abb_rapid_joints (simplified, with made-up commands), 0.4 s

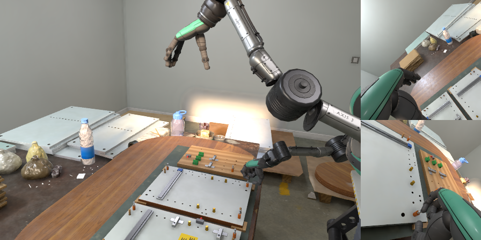R joints 12 33 -43 118 -4 -90 71, 411 -150 235, 3 0 -100, 91 -42 3, 9, tips 18 29 107, 18 62 104, 7 43 74, -10 40 66, -21 39 60. L joints 108 14 -49 50 52 -103 25, 595 143 768, 0 0 -100, -100 0 0, 96, tips 15 12 123, 21 -106 124, 4 -106 125, -13 -107 122, -28 -104 102. Torso joints 408. Base. Camera 247 919 884, 41 -85 -33, -90 -44 2
T_ROB_R: MoveAbsJ [12.1,32.6,-42.6,117.7,-4.4,-89.6,71.5], v10, fine, tool0;
T_ROB_R: g_MoveTo 8.5;
T_ROB_R: Set_thumb [17.9,29.2,106.5];
T_ROB_R: Set_index [18.5,62.1,103.5];
T_ROB_R: Set_middle [6.5,43.3,73.8];
T_ROB_R: Set_ring [-9.6,39.9,65.7];
T_ROB_R: Set_little [-21.4,39.2,59.5];
T_ROB_L: MoveAbsJ [107.9,14.3,-49.3,50.2,51.9,-102.6,24.7], v10, fine, tool0;
T_ROB_L: g_MoveTo 96.0;
T_ROB_L: Set_thumb [15.1,12.0,123.1];
T_ROB_L: Set_index [21.1,-105.7,124.2];
T_ROB_L: Set_middle [4.0,-106.2,125.3];
T_ROB_L: Set_ring [-12.5,-106.9,121.5];
T_ROB_L: Set_little [-28.1,-104.4,102.2];
Set_torso [407.8];
Set_base [0.0,0.0,0.0];

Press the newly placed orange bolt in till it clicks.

T_ROB_R: MoveAbsJ [12.2,32.4,-43.0,116.2,-3.4,-89.4,71.2], v20, fine, tool0;
T_ROB_R: g_MoveTo 12.2;
T_ROB_R: Set_index [16.4,69.9,113.3];
T_ROB_R: Set_middle [6.5,43.6,73.6];
T_ROB_R: Set_ring [-9.6,39.8,65.7];
T_ROB_R: Set_little [-21.2,39.3,59.6];
T_ROB_L: MoveAbsJ [108.2,13.7,-49.5,48.9,51.8,-102.2,24.3], v20, fine, tool0;
Set_base [0.1,0.0,0.0];
